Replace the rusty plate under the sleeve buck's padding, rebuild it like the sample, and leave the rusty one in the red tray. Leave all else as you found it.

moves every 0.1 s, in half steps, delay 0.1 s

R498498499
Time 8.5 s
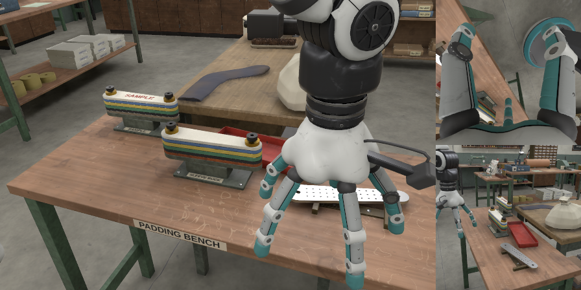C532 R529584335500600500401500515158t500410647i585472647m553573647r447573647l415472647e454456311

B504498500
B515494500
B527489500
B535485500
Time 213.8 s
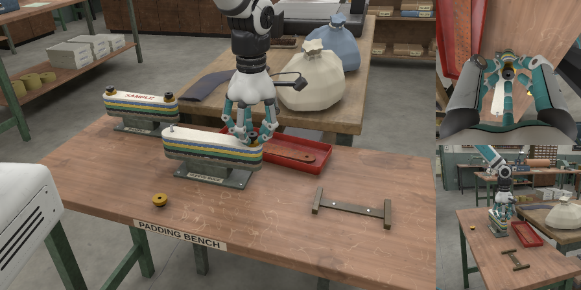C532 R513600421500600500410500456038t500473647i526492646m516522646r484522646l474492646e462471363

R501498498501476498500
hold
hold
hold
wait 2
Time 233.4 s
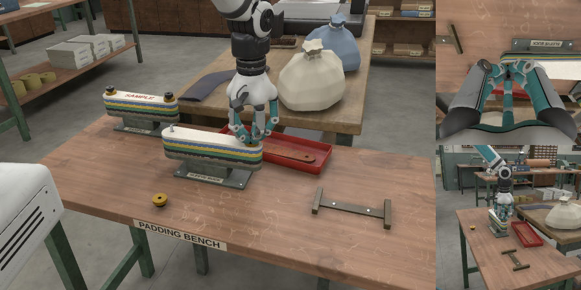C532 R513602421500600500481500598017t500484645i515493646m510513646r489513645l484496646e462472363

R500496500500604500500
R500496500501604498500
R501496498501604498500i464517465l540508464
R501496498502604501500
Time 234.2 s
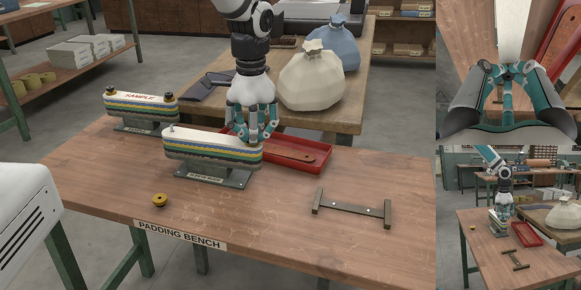C532 R513602421500600500598500522017t500484645i515494645m509513645r489513645l484495646e462472363

R501496498500604500500
R501496498500604500500i464518465r525470467l541507463
R501496498501604498500
R501496498501604498500
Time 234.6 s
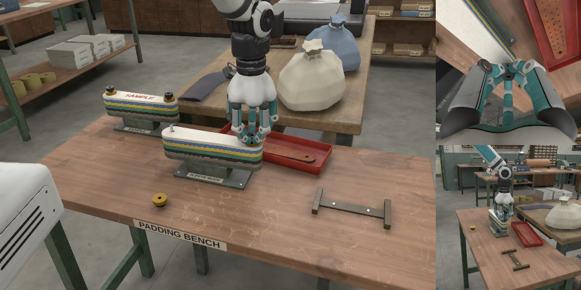C532 R513602421500600500590500456017t500484645i515493645m510513645r490513645l483497646e462472363

R501496498500604500500i465521465m473470465r523469467l542503462
R501496498502606501500i466524465m471472465r520468468l543499463
R503496499501606498500t500528478i467526465m468474465l543494463
R503496499501606498500i467528465m466475465r516466469l540491467
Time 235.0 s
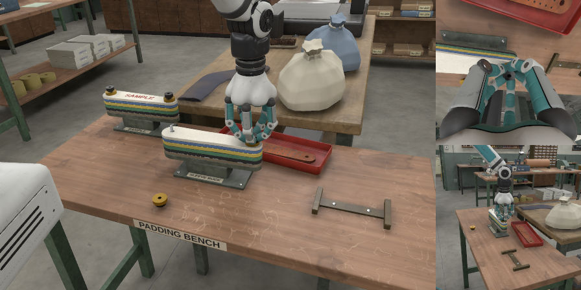C532 R513602421499600500525500403017t500484645i513488645m515509645r495516645l485502644e462472363

R503496497501604498500
R503496497500590500500i468529465m465476465r515465469l541489467
R502496496500570500500i468530464r515465468l541489466
R502496496500542500500i468531464m465476464l541487466
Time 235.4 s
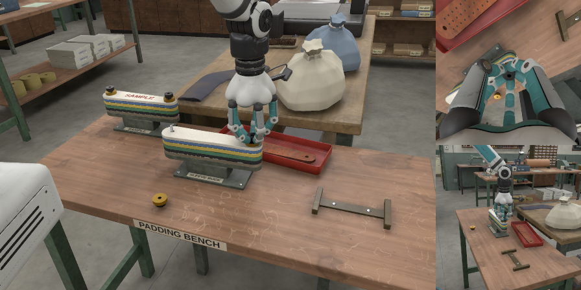C532 R513602421500600500463500407017t500484645i513489645m515510645r494515645l485501645e462472363

R502496496500518500500
hold
Rm470472464r521468467l543494464
Rt500527480i467522466m475468464r528472467l536509469
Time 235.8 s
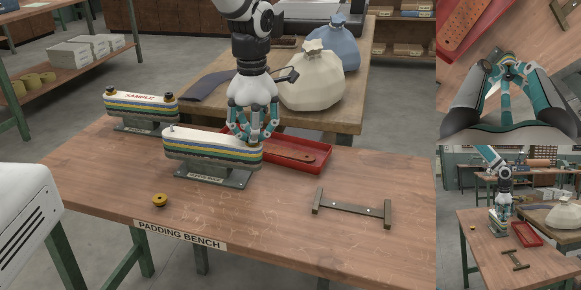C532 R514602421500600500447500415018t500485644i513503643m503516644r482508645l492483642e462472363

Rt500516491i487500491m490478484r518483485l520518484
R494498493499500502500t500499500i514488512m514502508r501513507l500503500
Rt500493502i522487515m524508513r497519510l492503503
Rt500488502i523488512m525511512r495521509l488502503
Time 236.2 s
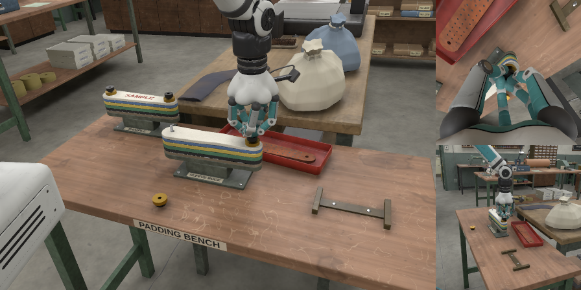C532 R514601422500600500446500416016t500486644i503507636m488512635r484496638l490484644e462472363

Rt500487501i528487510m528515510r498523506l487501502
Rt500487501i532485509m531520509r497518503l485503502
R505504494500494500500t500490501i535483508m533523508r498514501l487503501
R502496495500490500500i532483506m528518505
